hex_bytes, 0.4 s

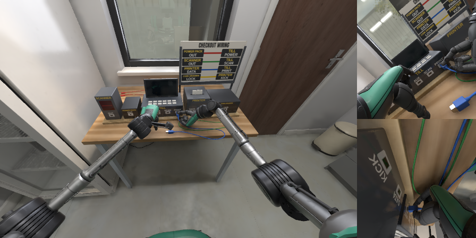R 10 445 530, -83 10 54, -5 96 -26, 0, tips 9 37 123, 16 58 126, 7 45 62, -10 43 56, -22 41 51. L -107 419 474, 3 87 50, -4 50 -86, 72, tips 15 12 123, 15 -106 124, 6 -44 75, -10 -40 67, -22 -39 60. Base. Head -6 34. Camera 1294, 1 67 74, 100 -1 0

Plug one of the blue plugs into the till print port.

8107EA8057F380782FFFF81387D7AD8137937A8800800800800800800800800800800800800800800800413800800800800800800800800800800800800800800800800800800800800
